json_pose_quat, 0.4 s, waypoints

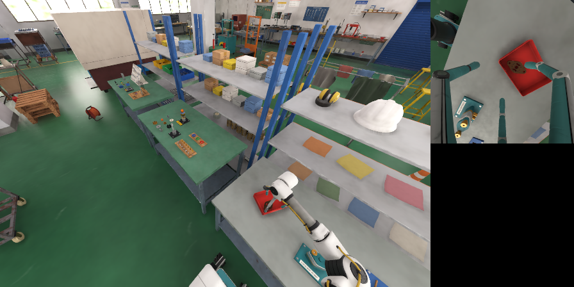R 566 67 1041, 0 0 -100, 100 -5 0, 119, tips 0 -66 200, 57 33 200, -57 33 200. Base. Camera 38 53 1987, 50 50 -71, 71 -71 0
{"arm": {"position": [0.566, 0.067, 1.041], "rotation": [0.001, -0.723, -0.691, 0.000], "gripper": 0.119, "thumb": [0.000, -0.066, 0.200], "index": [0.057, 0.033, 0.200], "middle": [-0.057, 0.033, 0.200]}, "base": [0.000, 0.000, 0.000]}

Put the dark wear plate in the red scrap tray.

{"done": true}
